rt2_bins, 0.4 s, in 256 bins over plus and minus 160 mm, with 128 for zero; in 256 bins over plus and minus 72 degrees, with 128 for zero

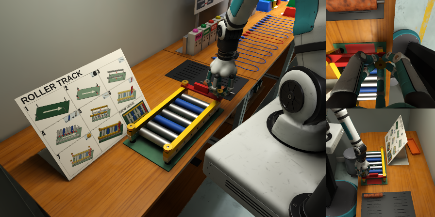R 423 -193 106, 0 0 -100, -72 70 0, 23, tips 0 -20 146, 19 -6 147, 11 16 147, -12 16 147, -20 -6 146. Base. Camera -41 501 662, 60 -50 -63, -65 -76 -1

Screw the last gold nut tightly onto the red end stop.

0 129 128 126 128 128 128 242 128 128 128 128 128 128 128 128 128 128 128 128 128 128 128 128 128 128
